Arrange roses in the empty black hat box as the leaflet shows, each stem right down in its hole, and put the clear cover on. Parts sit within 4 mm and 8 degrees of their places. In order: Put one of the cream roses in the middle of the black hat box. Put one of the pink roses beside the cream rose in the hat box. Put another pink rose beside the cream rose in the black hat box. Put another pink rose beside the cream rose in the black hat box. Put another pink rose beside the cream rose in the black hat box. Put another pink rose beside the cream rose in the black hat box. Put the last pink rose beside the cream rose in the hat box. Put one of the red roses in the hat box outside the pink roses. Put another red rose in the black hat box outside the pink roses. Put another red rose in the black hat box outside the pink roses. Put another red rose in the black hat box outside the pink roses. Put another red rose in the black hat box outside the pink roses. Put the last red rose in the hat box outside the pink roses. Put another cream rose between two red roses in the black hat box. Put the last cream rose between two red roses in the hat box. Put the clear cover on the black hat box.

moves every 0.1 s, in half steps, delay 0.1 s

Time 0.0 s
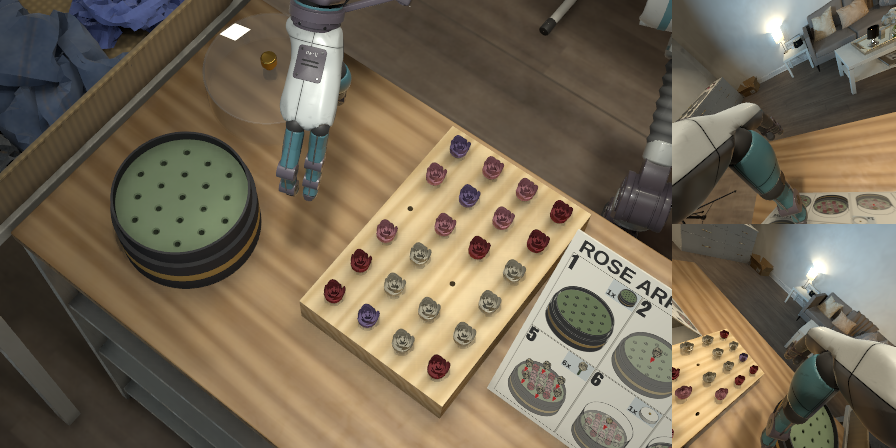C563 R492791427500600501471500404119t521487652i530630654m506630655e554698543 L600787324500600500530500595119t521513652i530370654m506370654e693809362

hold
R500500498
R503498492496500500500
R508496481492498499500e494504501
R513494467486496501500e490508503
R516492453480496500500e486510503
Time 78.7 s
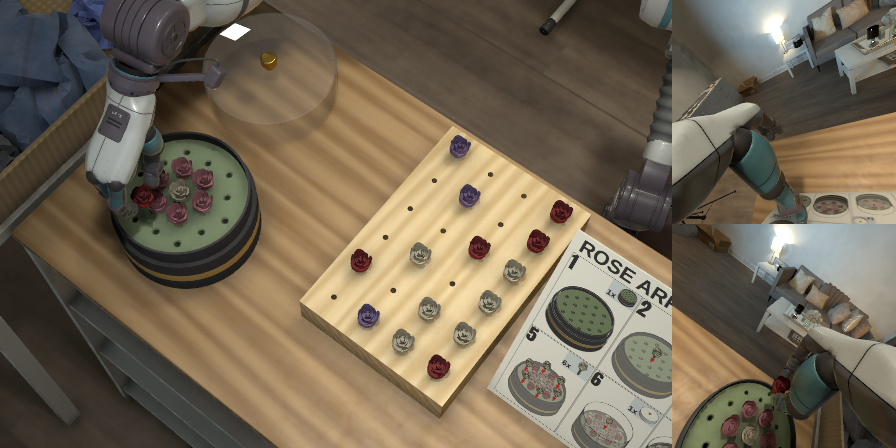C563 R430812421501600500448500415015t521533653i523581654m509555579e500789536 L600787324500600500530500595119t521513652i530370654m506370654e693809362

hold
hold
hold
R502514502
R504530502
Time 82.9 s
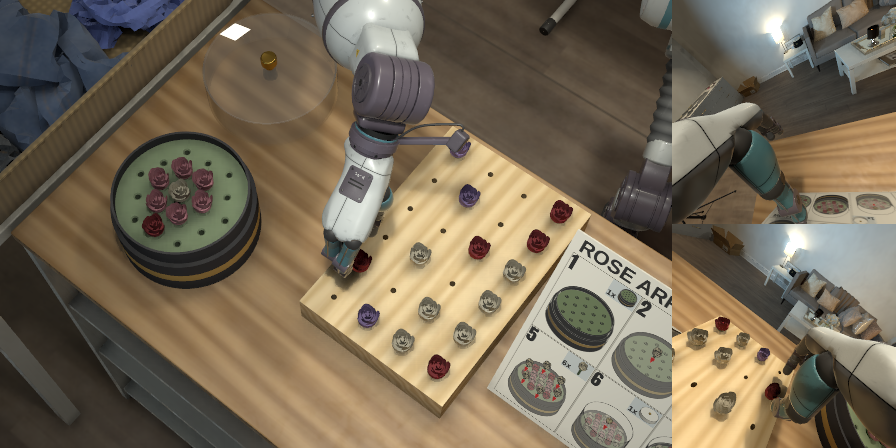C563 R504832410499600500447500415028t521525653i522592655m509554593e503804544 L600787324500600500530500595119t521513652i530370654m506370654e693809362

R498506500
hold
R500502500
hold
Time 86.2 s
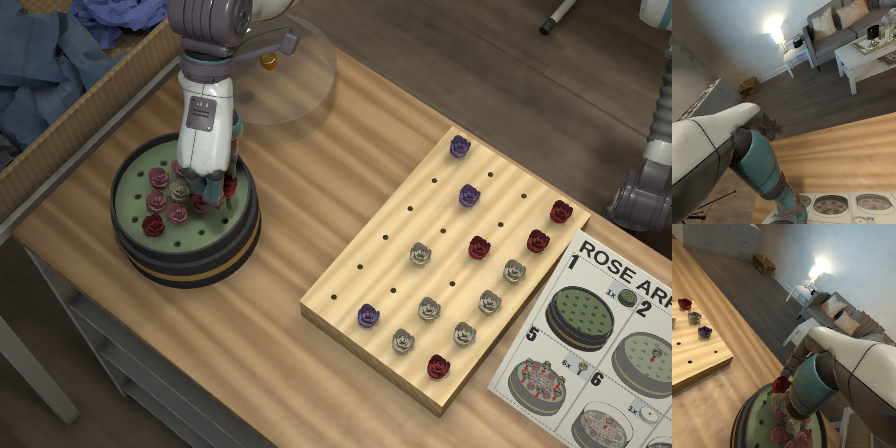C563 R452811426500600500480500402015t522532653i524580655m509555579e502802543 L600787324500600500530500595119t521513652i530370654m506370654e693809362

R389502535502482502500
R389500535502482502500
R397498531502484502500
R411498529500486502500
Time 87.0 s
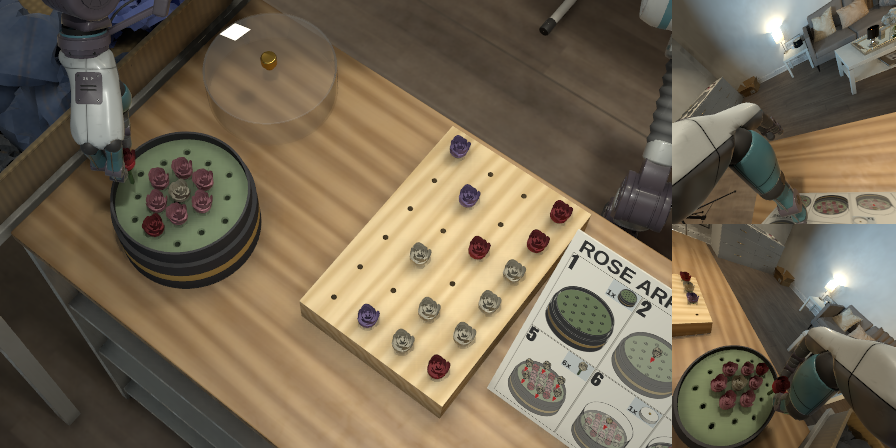C563 R422813435500600500497500400015t522532653i524580655m509555579e500785533 L600787324500600500530500595119t521513652i530370654m506370654e693809362

R500502500
hold
hold
R498512502
R498524502
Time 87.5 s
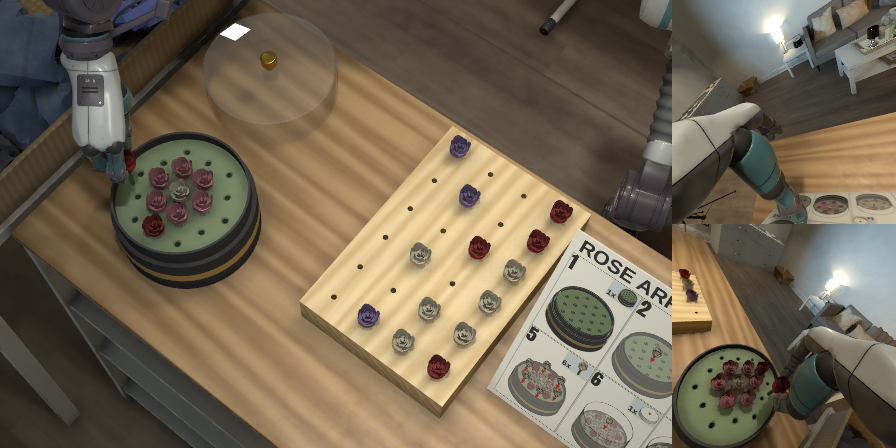C563 R422813435500600500497500400015t522532653i524580655m509555579e500785534 L600787324500600500530500595119t521513652i530370654m506370654e693809362

R498536502
R498540500
R500550500
R500558500
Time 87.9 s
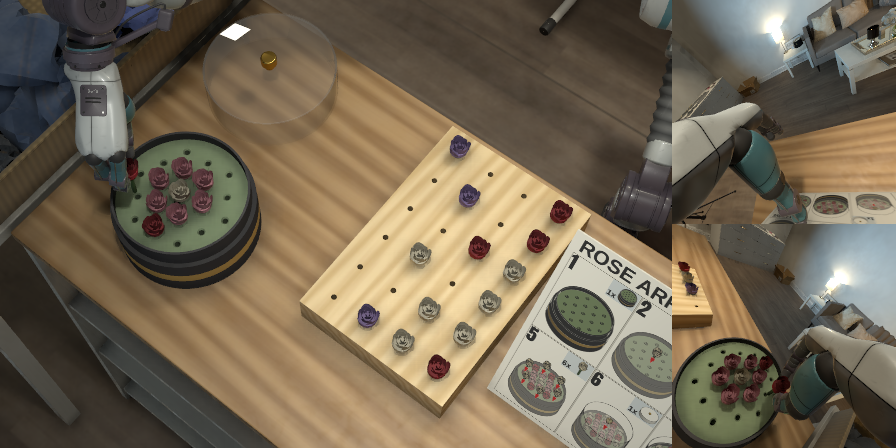C563 R422821435500600500497500400015t522532653i524580655m509555579e500788535 L600787324500600500530500595119t521513652i530370654m506370654e693809362

R500558500
R500546500
R500526500
hold
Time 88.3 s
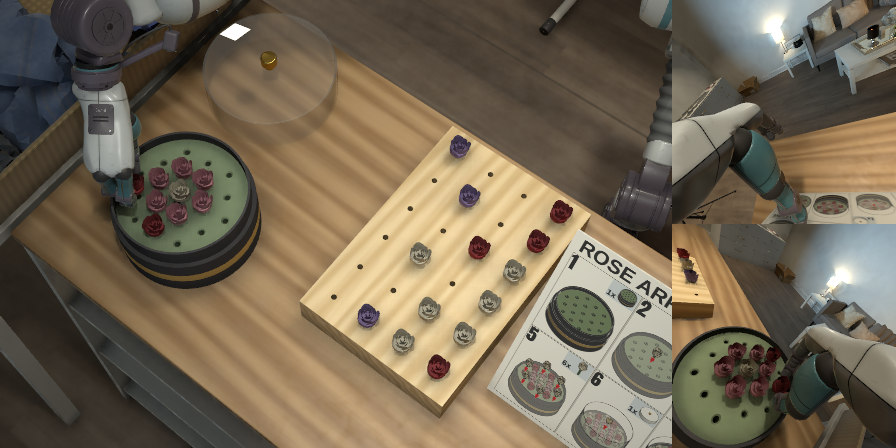C563 R422831435500600500497500400015t522533653i524581655m509555579e500791536 L600787324500600500530500595119t521513652i530370654m506370654e693809362

hold
hold
Rt501505499i500495499
Rt500499500i500499500
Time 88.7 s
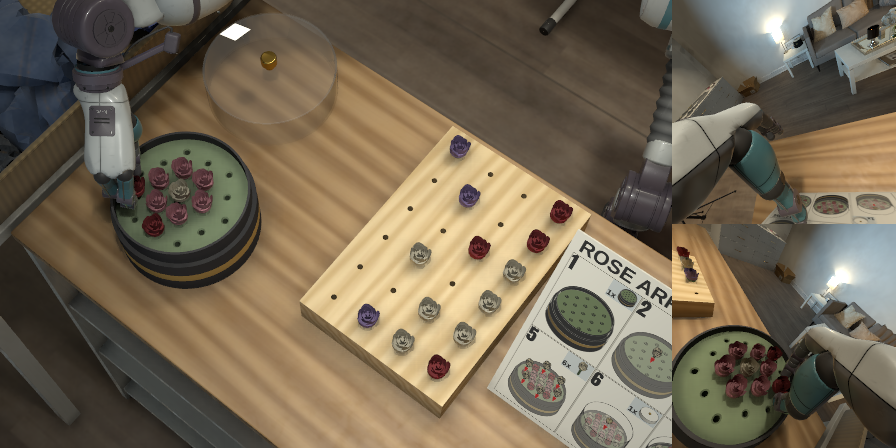C563 R422831435500600500497500400015t522533653i523581655m509555579e500792536 L600787324500600500530500595119t521513652i530370654m506370654e693809362

Ri500501500
hold
R500500500t500499500
Rt500498500i500500499
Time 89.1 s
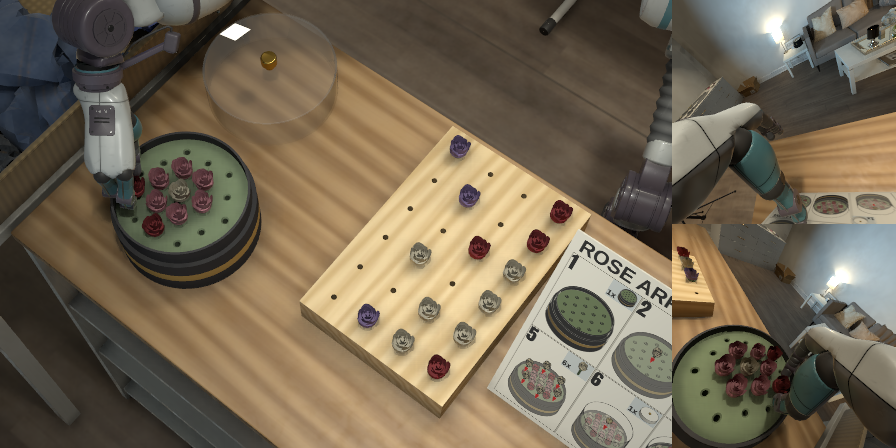C563 R422831435500600500497500400017t522532653i523583655m509555579e500792536 L600787324500600500530500595119t521513652i530370654m506370654e693809362

Rt500495500i500504500m500500501
R500494500t500493500i499510500m500499506
R500474500m500500507
R506454499i499504500m500500507
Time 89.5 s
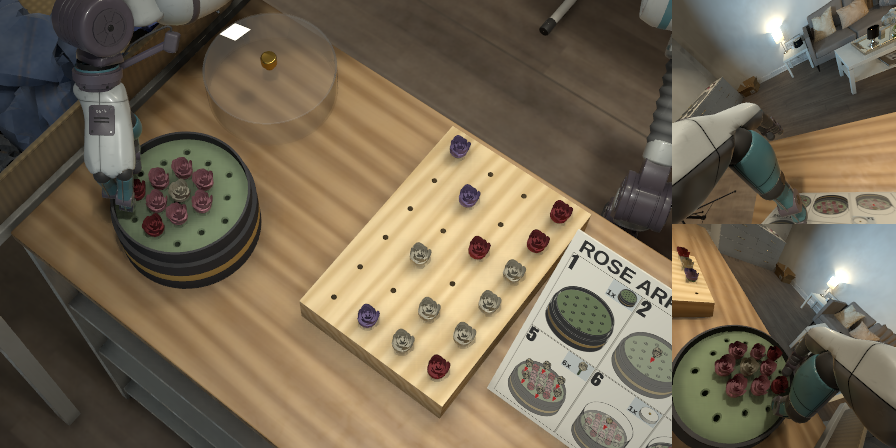C563 R422829435500600500497500400027t522525653i522592655m509555584e500791536 L600787324500600500530500595119t521513652i530370654m506370654e693809362

R541448493500502500500m500500507
R577460487m500499506
R604478483500504500500e512566545
R614492480500506500500m500500502
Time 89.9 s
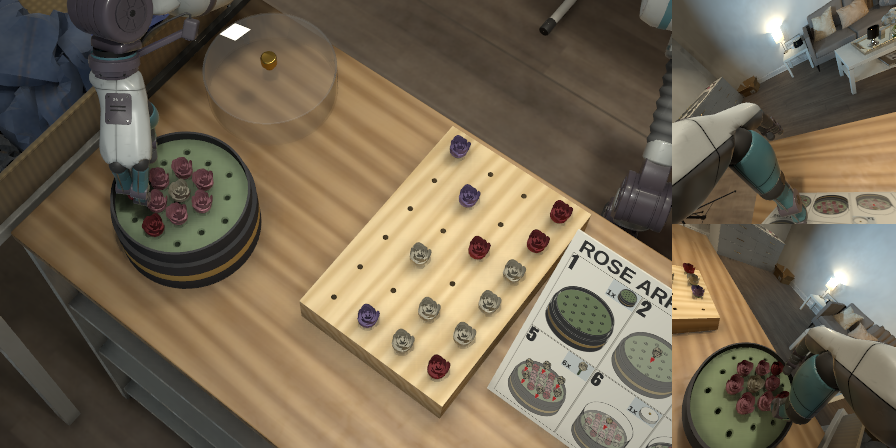C563 R434821433499600500495500400028t522524653i522592655m509554592e502799541 L600787324500600500530500595119t521513652i530370654m506370654e693809362

R618502480500506498500
R618502478500504498500
R618502480500504498500
R618502480500506498500
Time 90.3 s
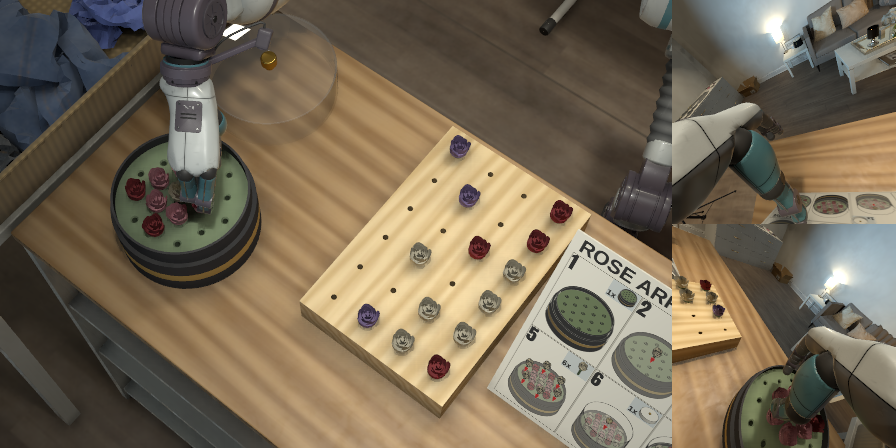C563 R458821429498600500491500400028t522524653i522592655m509554592e505810548 L600787324500600500530500595119t521513652i530370654m506370654e693809362

R618504480500506496500
R618506480500504496500
R616508480500504498500
R616510480500506498500
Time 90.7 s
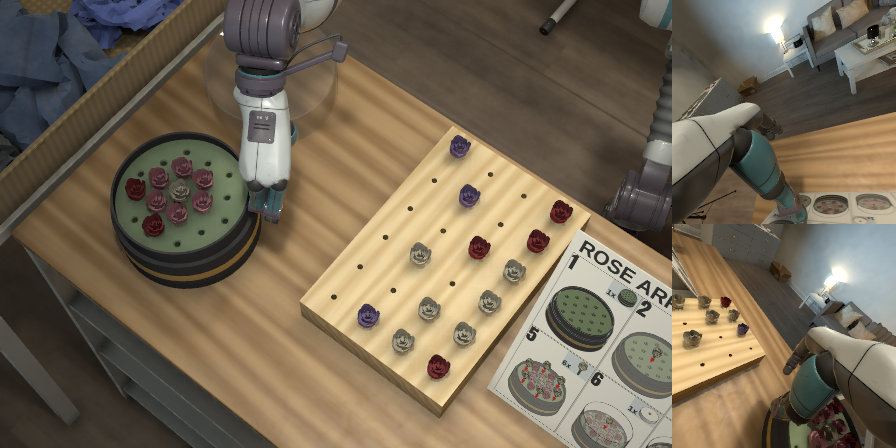C563 R481822426498600501487500401028t522524653i522592655m509554592e507816551 L600787324500600500530500595119t521513652i530370654m506370654e693809362

R616512480498506498500e505504510
R618514480498504498500
R616514480500504498500
R616516480500504498500
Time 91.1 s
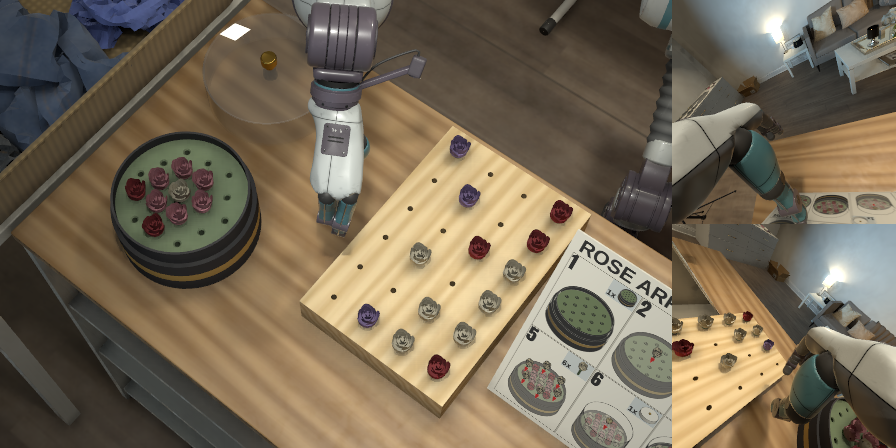C563 R504825422499600500483500401028t522524653i522592655m509554592e507816552 L600787324500600500530500595119t521513652i530370654m506370654e693809362

R614518480500506498500
R616520482500506498500
R616516482500506498500
R614518482500504498500
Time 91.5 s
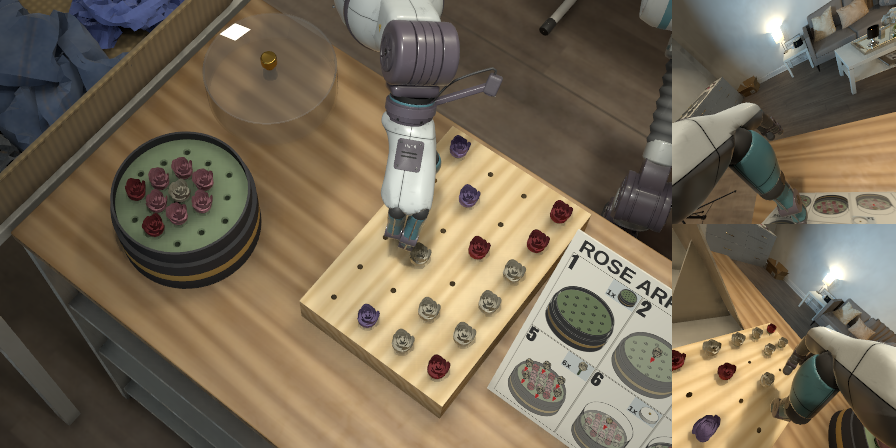C563 R527829418499600501478501402028t522524653i522592655m509554592e505811549 L600787324500600500530500595119t521513652i530370654m506370654e693809362

R606516481498504498500
R592516484498504498500
R557512491
R522510496
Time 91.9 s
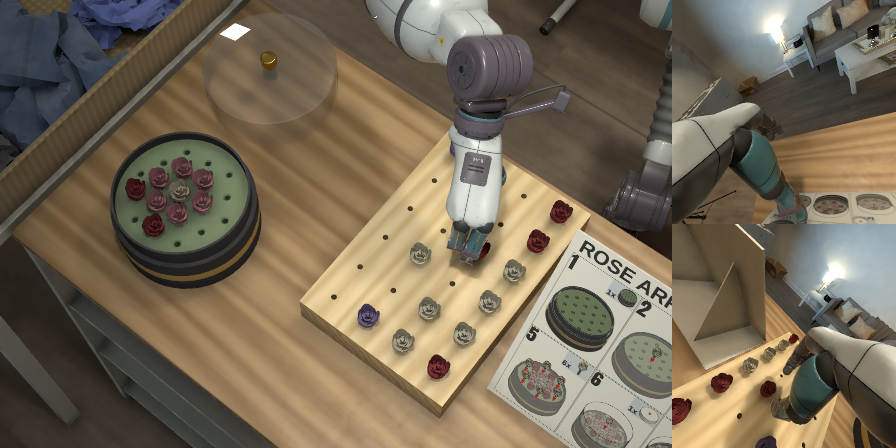C563 R545832415499600500476500403028t522524653i522592655m509554592e502801543 L600787324500600500530500595119t521513652i530370654m506370654e693809362

R502508500
R496506500
R498504500
hold
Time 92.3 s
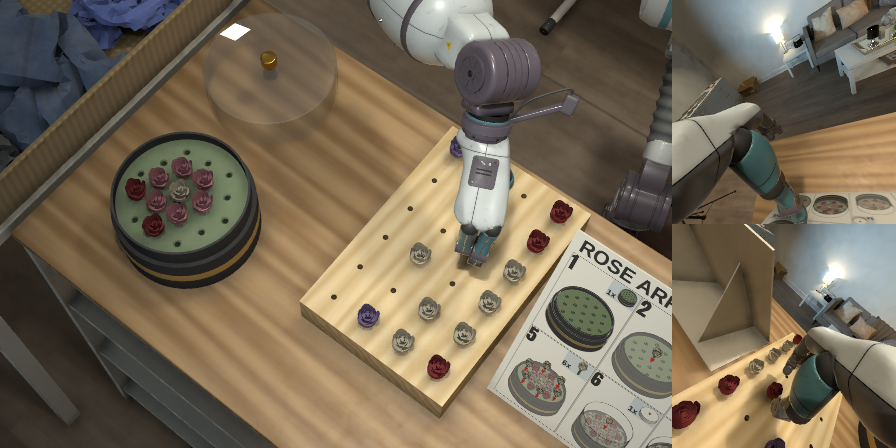C563 R546833415500600500476500403028t522524653i522592655m509554592e502802543 L600787324500600500530500595119t521513652i530370654m506370654e693809362

hold
hold
hold
R498518502t500503500i500497500
R498534502t499505500i500495500
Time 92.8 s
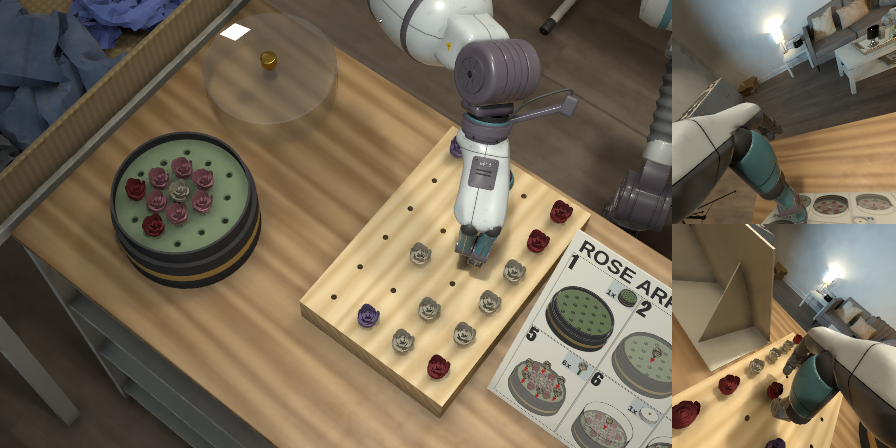C563 R546834415500600500476500403028t522525653i522591655m509554592e502802543 L600787324500600500530500595119t521513652i530370654m506370654e693809362

R500540502i500495500
R500530500t500504500i501495500
R500516500t500503500i500495500
R500508500t500503500i500495500
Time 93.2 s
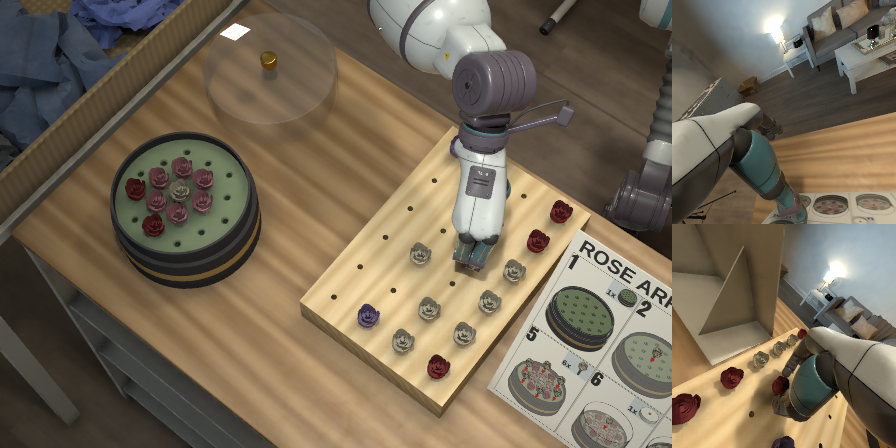C563 R545840416500600500476500403019t521530653i523585655m509554592e503805545 L600787324500600500530500595119t521513652i530370654m506370654e693809362

Rt500503500i500495500
Rt500504500i501495500
Rt501500500i500498500
Rt501503499i501495498m500500499
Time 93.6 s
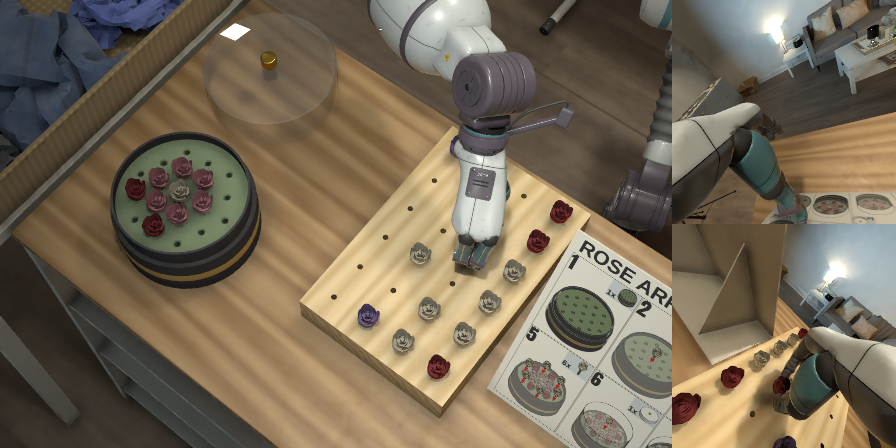C563 R545840415500600500476500403016t521532653i523582655m509554592e503805545 L600787324500600500530500595119t521513652i530370654m506370654e693809362

Rt500507498i501491497m500500496
R500488500t501510498i502489497
R500464500m500500496
R500432500m500500496
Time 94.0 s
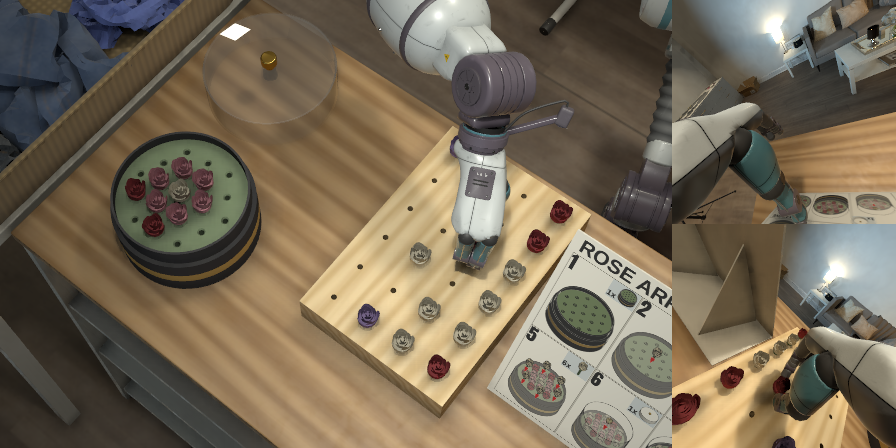C563 R545838415500600500476500403015t521532653i523581654m509554588e503804544 L600787324500600500530500595119t521513652i530370654m506370654e693809362

R500404500i501491498m500500496
R486394505502506500500m500500496
R461400513502514500500
R432422520500520500500m500500496
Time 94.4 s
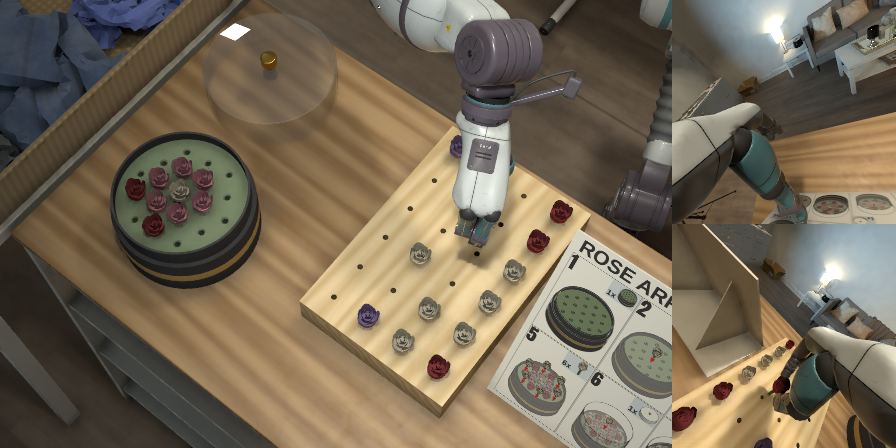C563 R542818416499600500472500404015t521532653i523581654m509554583e502799541 L600787324500600500530500595119t521513652i530370654m506370654e693809362

R407446528500522500500e506526521
R393470533502524500500
R387488535502524500500m500501498
R385494532502522500500
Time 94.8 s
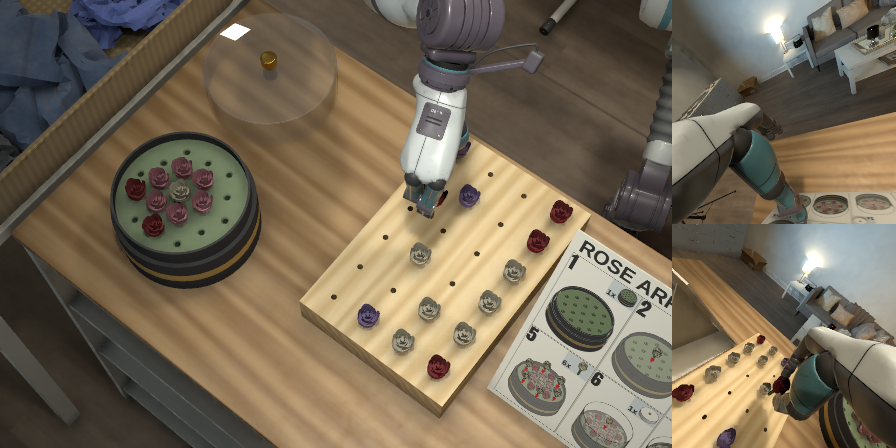C563 R523810422500600500457500410015t521532653i523581654m509555580e503806546 L600787324500600500530500595119t521513652i530370654m506370654e693809362

R385500534502522502500
R385502534502524502500
R385504534500524502500
R385502534502524502500
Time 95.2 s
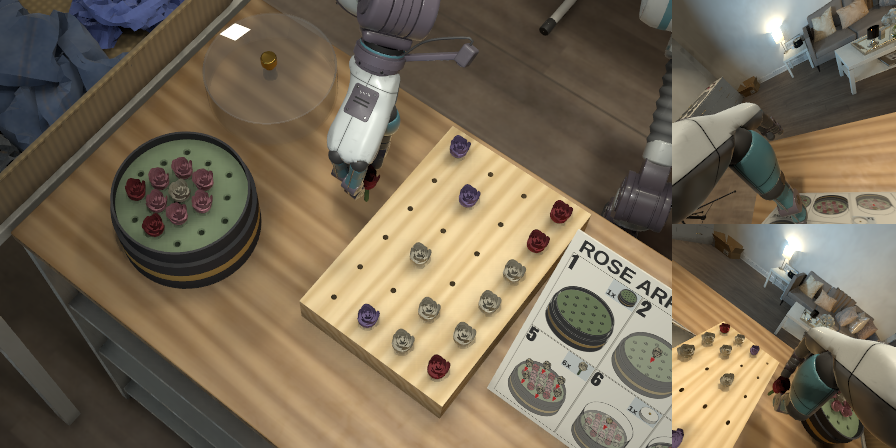C563 R500810429501600500444500417015t521532653i523581654m509555579e506814549 L600787324500600500530500595119t521513652i530370654m506370654e693809362

R385502534502524502500
R385502534502524502500
R385504534500522502500e505506508
R385504534500522502500
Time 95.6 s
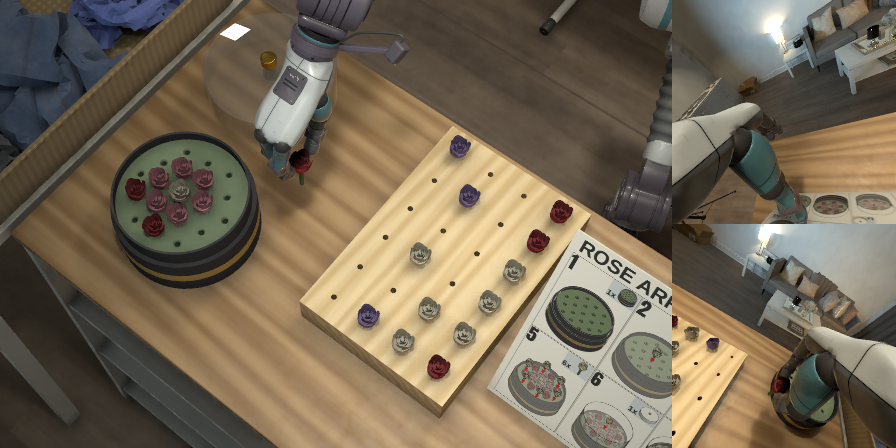C563 R478810435501600500432501427015t521532653i523581654m509555579e507817551 L600787324500600500530500595119t521513652i530370654m506370654e693809362

R385504534502524502500
R385502534502524502500
R385502534502524504500
R385502534502524504500
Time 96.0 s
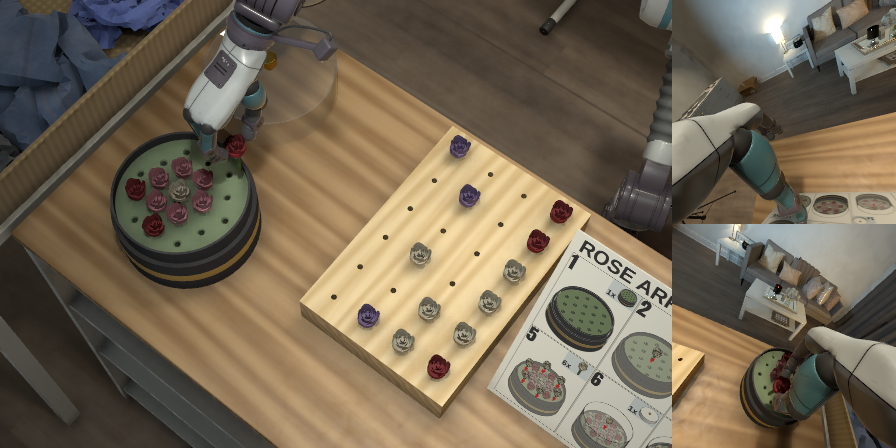C563 R455810442501600500421501438015t521532653i523581654m509555579e507815550 L600787324500600500530500595119t521513652i530370654m506370654e693809362

R386504537502524502500
R395502533500520502500
R409502528500518504500
R436506519502514504500e498484500
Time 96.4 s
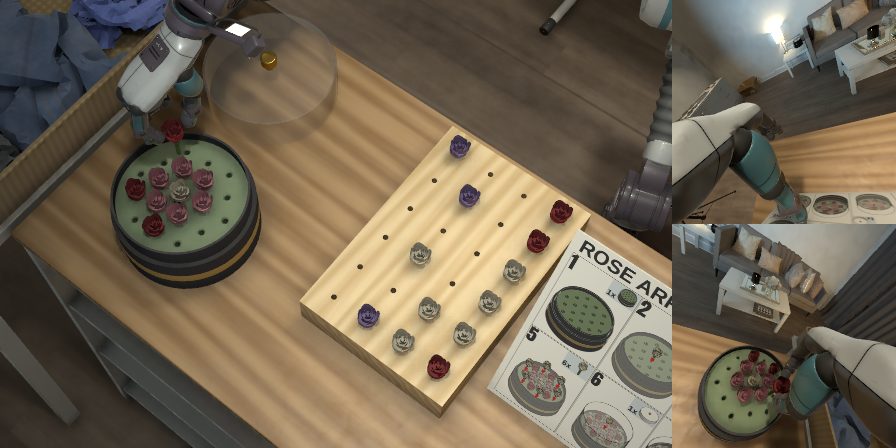C563 R434810448501600500413501450015t521532653i523581654m509555579e505812548 L600787324500600500530500595119t521513652i530370654m506370654e693809362

R469514509e500494502
R492516501e502502504
R500510500500500502500e503506506
hold
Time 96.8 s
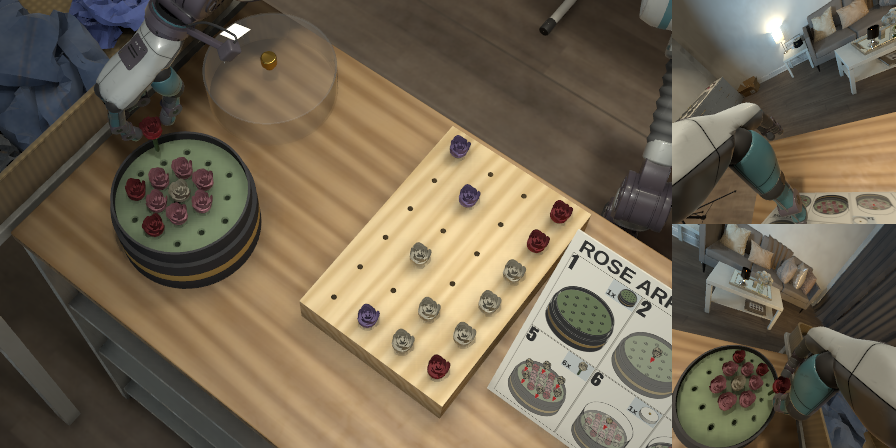C563 R430812449500600501412501453015t521532653i523581654m509555579e505811549 L600787324500600500530500595119t521513652i530370654m506370654e693809362

hold
hold
R502514502
R504526504
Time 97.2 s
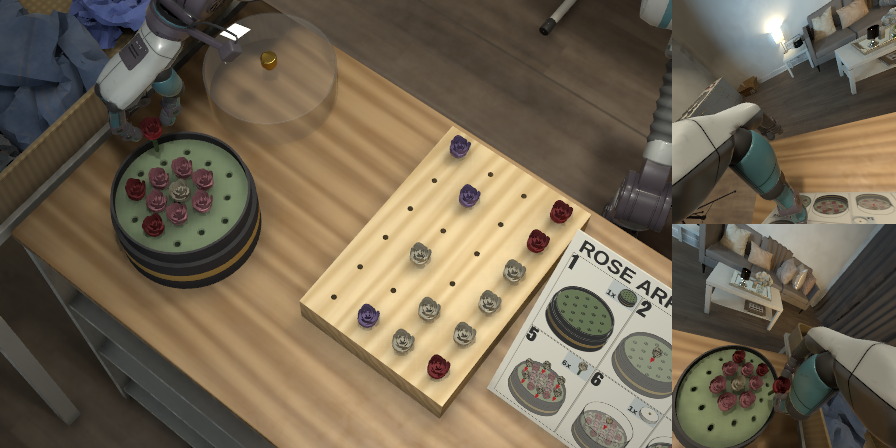C563 R431813449500600501412500453015t521532653i523581654m509555579e505811549 L600787324500600500530500595119t521513652i530370654m506370654e693809362

R504538504
R502540502
R500552500
R498558498
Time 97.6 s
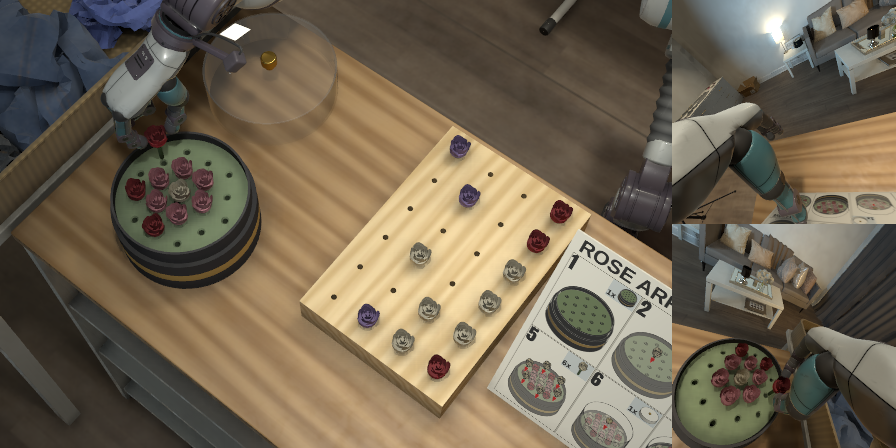C563 R431821450500600501412500453015t521532653i523581654m509555579e507816551 L600787324500600500530500595119t521513652i530370654m506370654e693809362

R498558500
R498546500
R500526500
hold
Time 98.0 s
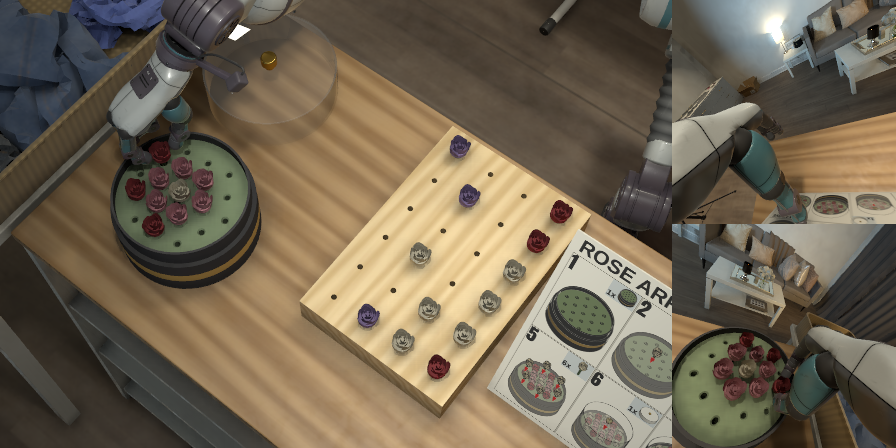C563 R431830450500600501412501453015t521532653i523581654m509555579e509820553 L600787324500600500530500595119t521513652i530370654m506370654e693809362

hold
hold
Rt501505499i501495499
R500498500t501500500i500499500
Rt500499500i500501500
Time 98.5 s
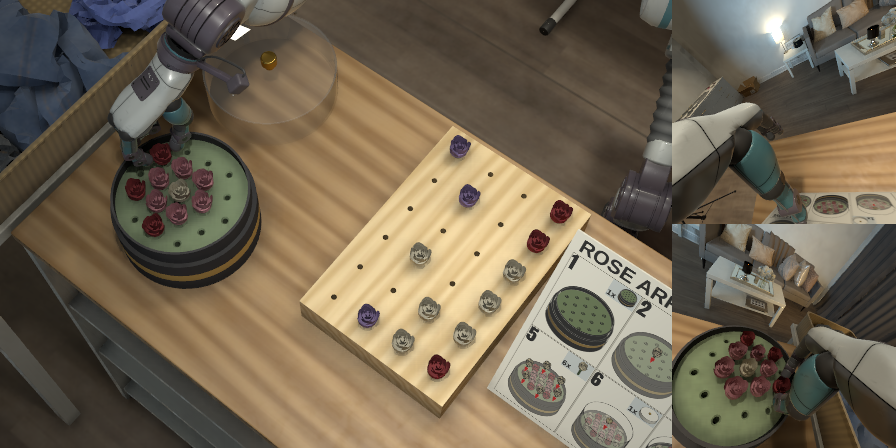C563 R431830450500600501412500453016t521532653i523581655m509555579e509820553 L600787324500600500530500595119t521513652i530370654m506370654e693809362

hold
Rt500499500i500501500
Ri500501500
Rt500495500i499505500m500500501
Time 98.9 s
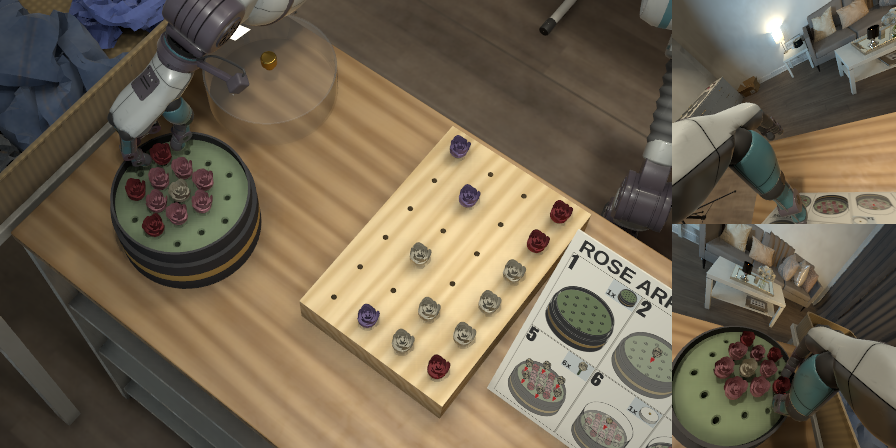C563 R431830450500600501412500453019t522530653i523583655m509555579e509820553 L600787324500600500530500595119t521513652i530370654m506370654e693809362

R500496500t500493500i499508500m500499506
R500476500t500495500i499507500m500500507
R502454498500498500500m500500507
R519448486500488500500m499500507
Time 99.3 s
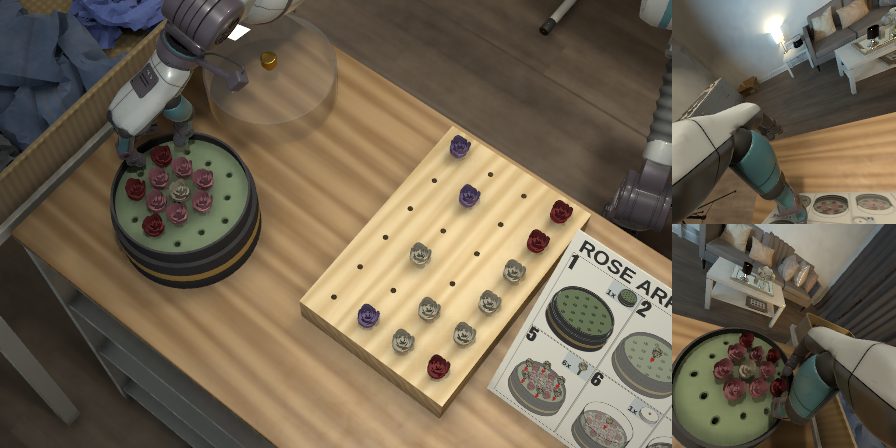C563 R431826449500600501412500452028t521524653i522591655m509555586e508818552 L600787324500600500530500595119t521513652i530370654m506370654e693809362

R537460471500476500500i500501500m499499506
R548478460500466500500m500500503
R550492458500462500500m500500502
R550500458500462500500
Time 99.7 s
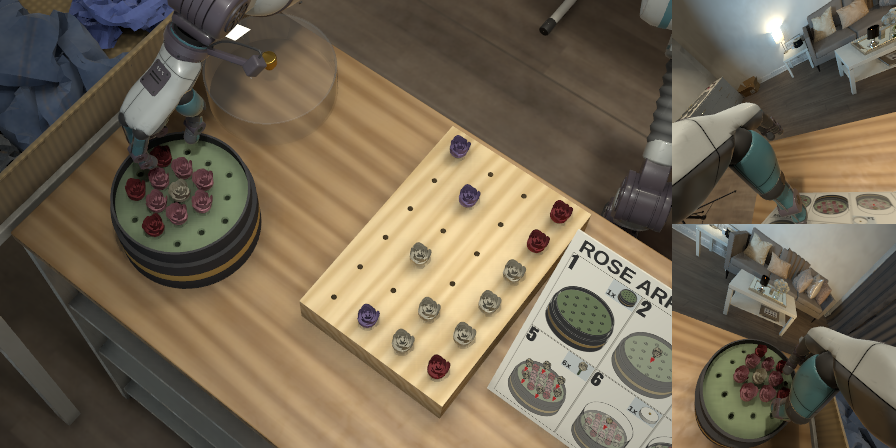C563 R439820443499600501423500436029t521524653i522592655m509554592e507816551 L600787324500600500530500595119t521513652i530370654m506370654e693809362

R552500460500460500500e498492500
R552500458498460498500
R552502458498460498500
R550502458498460498500
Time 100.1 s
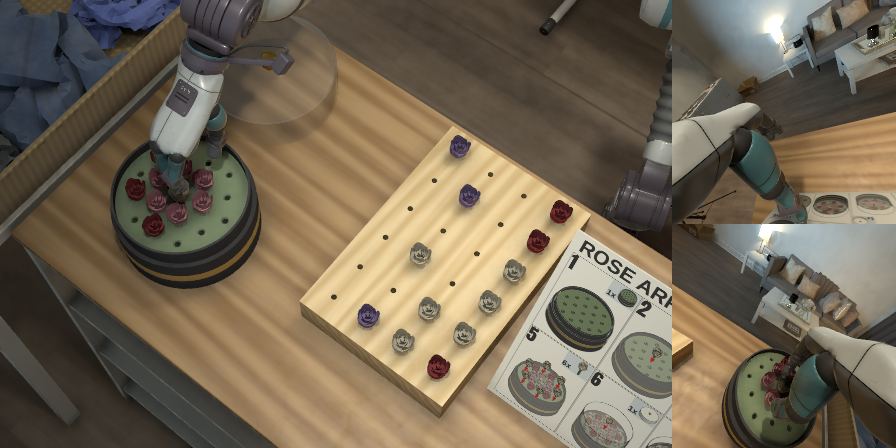C563 R450821435499600501444500417029t521524653i522592655m508554592e506815550 L600787324500600500530500595119t521513652i530370654m506370654e693809362

R550502458500460500500
R550500458500460500500
R552500458498460498500
R552502460498460498500
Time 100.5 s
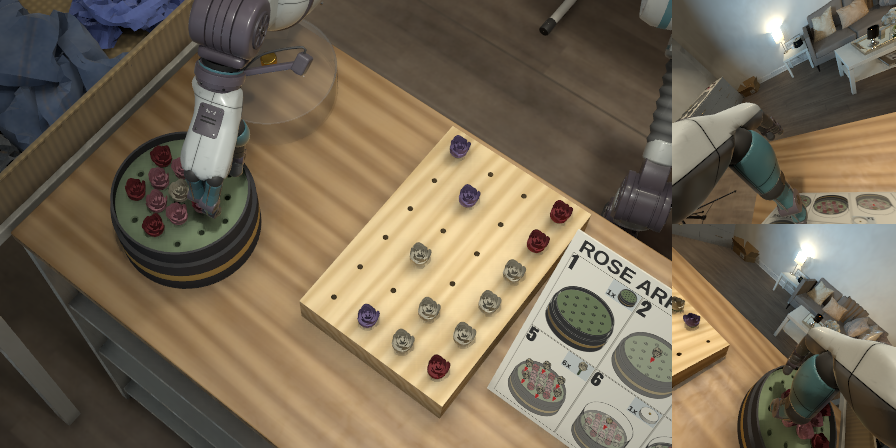C563 R460821426499600501468501405029t521524653i522592655m508554592e505811548 L600787324500600500530500595119t521513652i530370654m506370654e693809362

R550502460498458498500
R550502460500458498500
R550502458500460498500
R552504458498460500500
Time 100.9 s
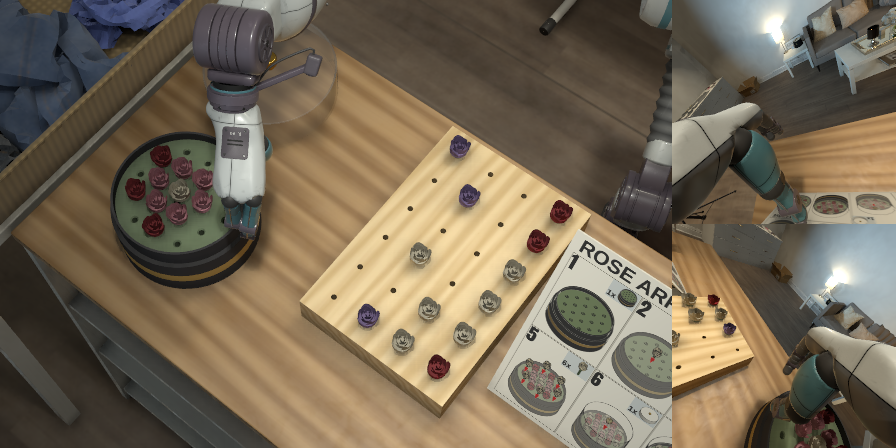C563 R470821418499600501497501400029t521524653i522592655m508554592e503805544 L600787324500600500530500595119t521513652i530370654m506370654e693809362

R550506458498460500500
R550506460498460498500
R550504458500460498500
R550506458500460500500
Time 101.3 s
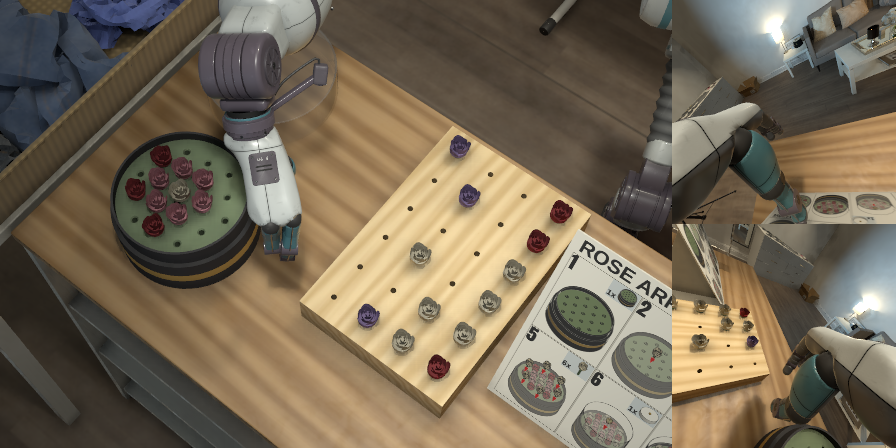C563 R480822410499600500524500403029t521524653i522592655m508554592e501796539 L600787324500600500530500595119t521513652i530370654m506370654e693809362

R552508456500462500500
R563512449500472498500
R573512440500484498500
R584516433e496454455
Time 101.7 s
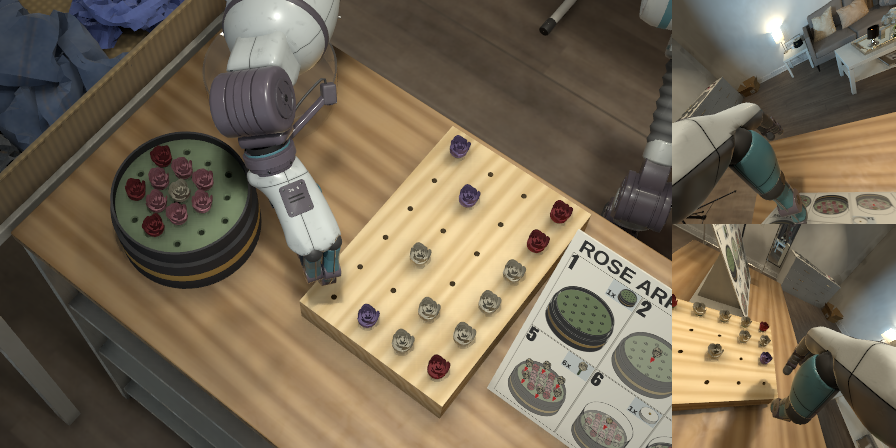C563 R493824400499600501543501410029t521524653i522592655m508554592e500783531 L600787324500600500530500595119t521513652i530370654m506370654e693809362

R588516427
R590520427498500500500
R591518425
R591518425
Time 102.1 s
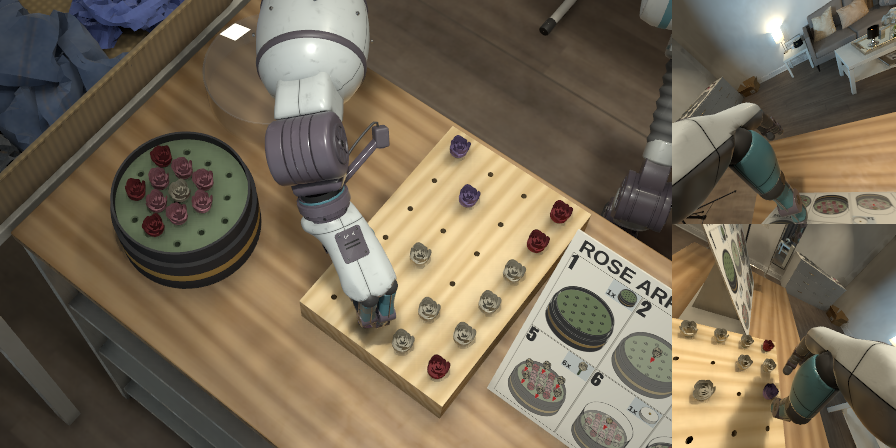C563 R510828386499600501544501410029t521524653i522592655m508554592e500773520 L600787324500600500530500595119t521513652i530370654m506370654e693809362

R590518427
R584518433
R573516442
R543514464
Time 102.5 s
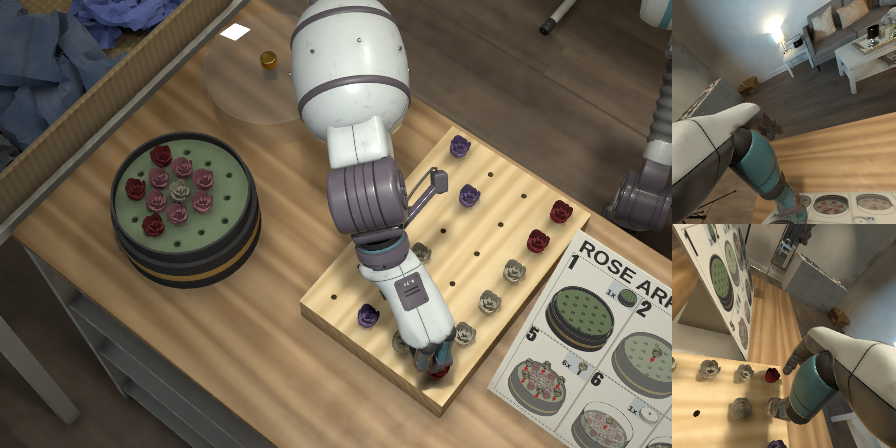C563 R527832373499600501544502410029t521524653i522592655m508554592e502762506 L600787324500600500530500595119t521513652i530370654m506370654e693809362

R517510485
R500508500
R498506502
hold
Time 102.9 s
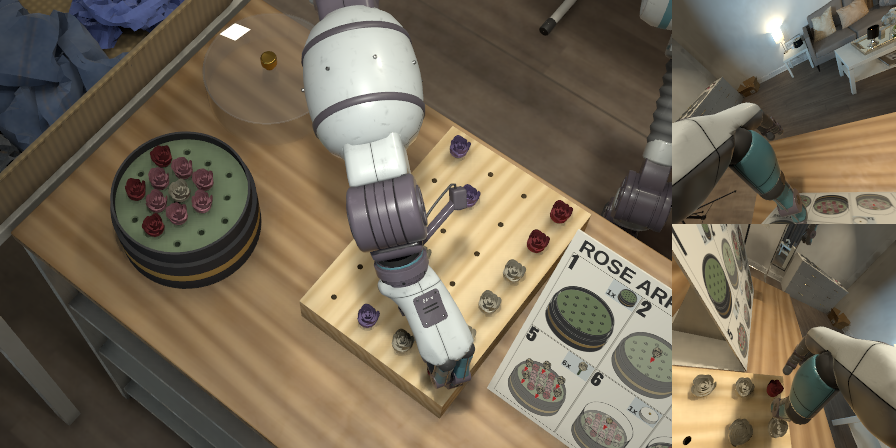C563 R529833371499600500544501410029t521524653i522592655m508554592e502762504 L600787324500600500530500595119t521513652i530370654m506370654e693809362

hold
hold
hold
hold
R502516498t500503500i500496500
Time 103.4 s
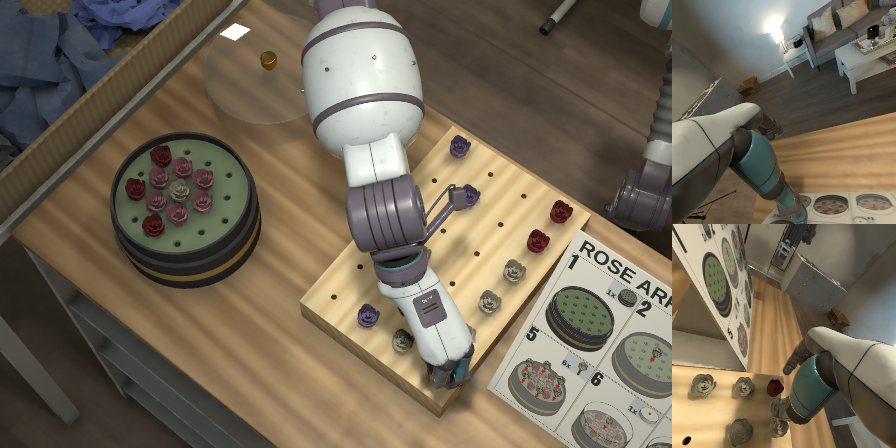C563 R529834371499600500544501410029t521524653i522592655m508554592e502762504 L600787324500600500530500595119t521513652i530370654m506370654e693809362

R504532496t500505500i500494500
R504538496
R502528498t500504500i501494500
R500516500t500503500i501494500
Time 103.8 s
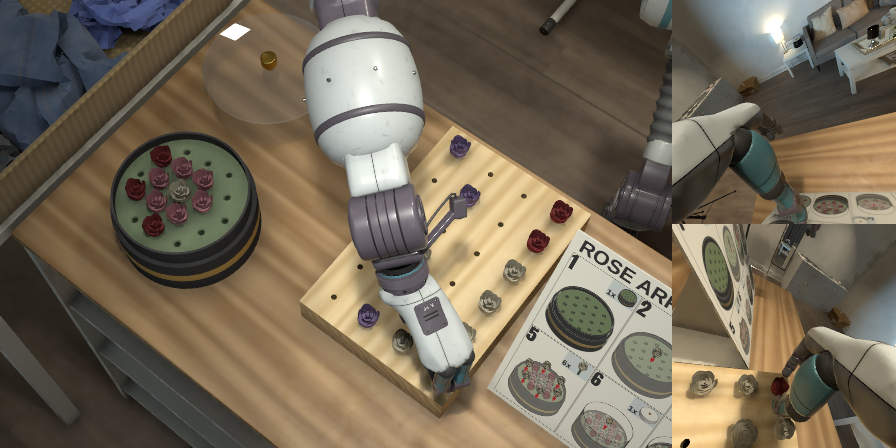C563 R530840370499600500544501410020t522529653i522586655m508554592e502763502 L600787324500600500530500595119t521513652i530370654m506370654e693809362

R500506500t500503500i501494500
Rt499503500i500494500
R500500500t499500500i500499500
Rt500503500i500496499
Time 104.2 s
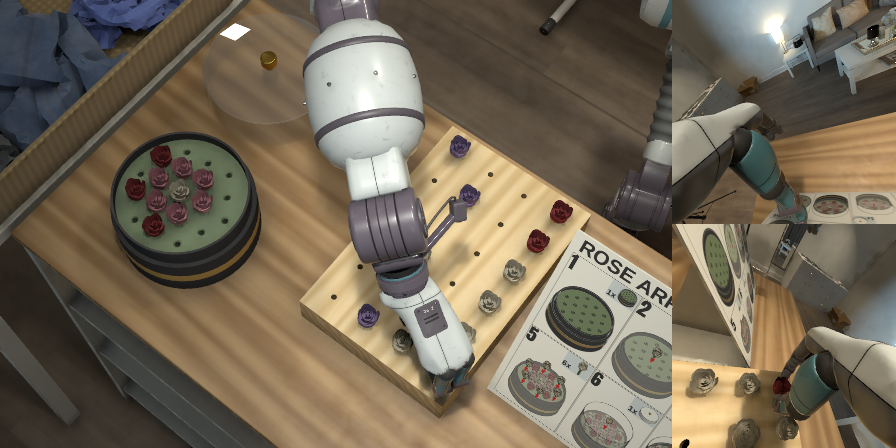C563 R530840370499600500544501410017t521531653i523582655m508554592e502763502 L600787324500600500530500595119t521513652i530370654m506370654e693809362

Rt501507499i501492498m500500497
Rt501510498i501489497m500499496
R500488500m500500496
R500466500t501511498i502488497m500500496
